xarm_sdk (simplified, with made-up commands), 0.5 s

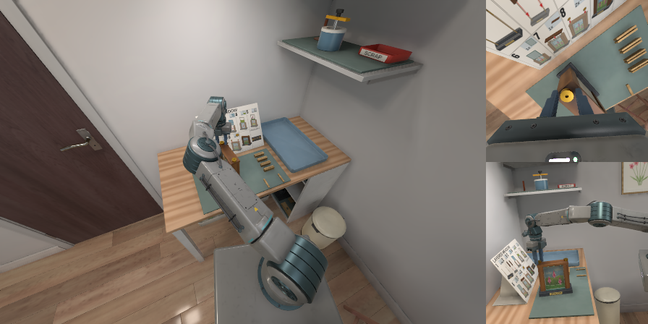R 704 159 211, 0 0 -100, -27 -96 0, 33. Camera 2 139 811, 66 -9 -74, -14 -99 0
arm.set_servo_cartesian([703.8, 159.0, 210.6, 180.0, 0.3, -15.8])
arm.set_gripper_position(256)

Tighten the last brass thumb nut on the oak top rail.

arm.set_servo_cartesian([702.8, 160.3, 210.9, 180.0, 0.3, 47.6])
